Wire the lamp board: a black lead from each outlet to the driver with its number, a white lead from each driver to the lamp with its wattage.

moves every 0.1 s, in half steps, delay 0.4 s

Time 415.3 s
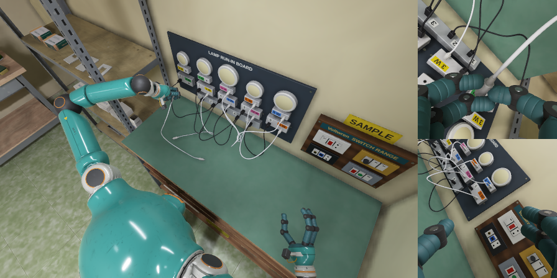C556 R559690302501492600554416493079t500452646i512547647m488548647e537630210 L443683441530582549406535498000t500509630i512489632m488501628e352642395

L501566580497522516500t500487491i500516491m500506496
L507560581497524516500
L513544571497522514500
L516526555497518512500
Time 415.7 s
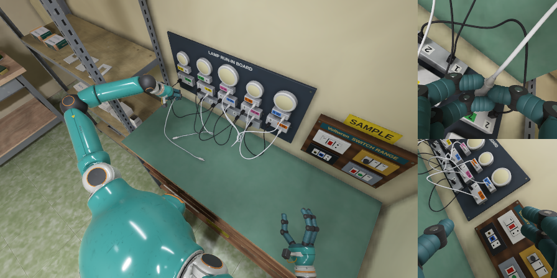C556 R559690302501492600554416493079t500452646i512547647m488548647e537630210 L441700458529586542404526512000t500509630i512489632m488501628e357645399

L510510529500510506500
L503502508t500491494i500513493m500503498
hold
hold
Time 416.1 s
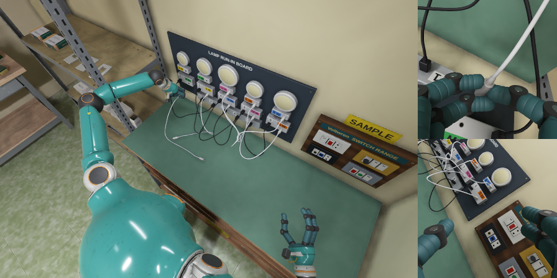C556 R559690302501492600554416493079t500452646i512547647m488548647e537630210 L444710473526590535405517527000t500509630i512489632m488501628e370650406

hold
hold
hold
hold
